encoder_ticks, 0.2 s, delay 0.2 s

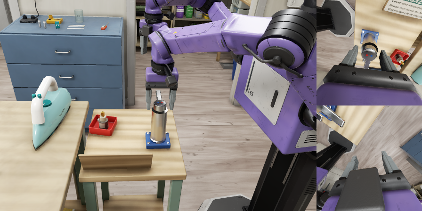R joints 155 62 45 110 -21 -118 36, 430 -308 234, 0 0 -100, 67 -74 0, 72. L joints 138 -2 54 86 -11 -82 -14, 450 -58 159, 0 0 -100, 99 -13 0, 64. Torso joints 667. Base. Camera 631 648 623, -20 -82 -54, -98 21 5
3808,2755,2563,3301,1814,701,2460,72,3616,2027,2664,3025,1922,1120,1888,64,667,0,0,2048

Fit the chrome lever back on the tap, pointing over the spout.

3809,2756,2563,3303,1814,701,2461,72,3675,2052,2688,3012,1992,1031,1907,66,668,0,0,2048
